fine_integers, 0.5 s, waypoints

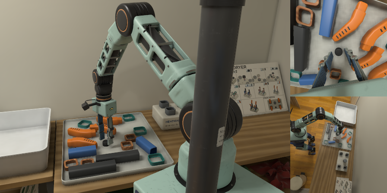R 588 8 42, 0 0 -100, 98 21 0, 48. Base. Camera -317 415 608, 77 -52 -35, -56 -83 1
58792,822,4169,19754,24428,-35,4774,0,0,0

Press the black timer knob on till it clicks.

58844,785,2810,19740,24415,-15,4773,-10,19,-1
